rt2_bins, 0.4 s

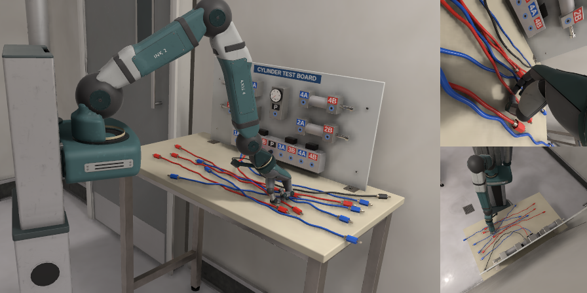R 578 -86 849, 6 -29 -96, 98 21 0, 0, tips 17 36 107, 19 54 108, 6 43 74. Base. Camera -114 -1030 1396, 42 85 -31, 90 -43 5

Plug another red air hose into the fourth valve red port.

0 128 128 128 128 128 128 255 131 141 119 131 117 119 128 128 125 128 128 128
